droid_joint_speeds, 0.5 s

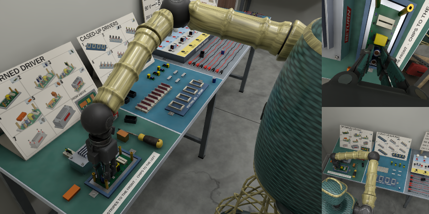R joints 98 -2 69 95 -83 -68 6, 588 281 40, -1 1 -100, -100 3 1, 19. Torso joints 635. Base. Camera 197 647 726, 37 -69 -62, -87 -49 3

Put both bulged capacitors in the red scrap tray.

[0.08, 0.04, 0.06, 0.03, 0.07, -0.06, -0.03, 0.88, 0.001, 0.000, 0.000, 0.000]
